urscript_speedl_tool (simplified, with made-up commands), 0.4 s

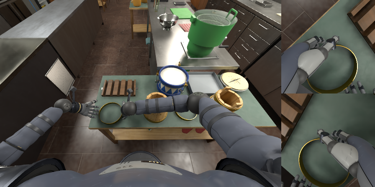R -170 641 323, -87 44 22, 49 83 26, 31, tips 69 88 86, 32 130 109, 6 138 117, -21 131 110, -46 110 96. L -271 641 327, 89 44 14, 46 -83 -30, 32, tips 69 -88 87, 32 -130 109, 6 -139 116, -21 -131 110, -46 -111 96. Base. Head 0 55. Camera 1529, 0 82 57, 100 0 0

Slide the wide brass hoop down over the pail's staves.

right: speedl(in_tool([-0.002, -0.016, 0.029, 0.00, 0.00, 0.00]), a=5)
right: rq_move(173)
right: set_thumb([0.000, 0.000, 0.000])
right: set_index([0.000, 0.000, 0.000])
right: set_middle([-0.001, -0.003, 0.002])
right: set_ring([0.000, 0.000, 0.000])
right: set_little([0.000, 0.000, 0.000])
left: speedl(in_tool([0.002, 0.018, 0.029, 0.00, 0.00, 0.00]), a=5)
left: rq_move(170)
left: set_thumb([0.000, 0.000, 0.000])
left: set_index([0.000, 0.000, 0.000])
left: set_middle([0.000, -0.003, -0.003])
left: set_ring([0.000, 0.000, 0.000])
left: set_little([0.000, 0.000, 0.000])
set_base([0.000, 0.000, 0.000])
set_head([0.00, 0.00])
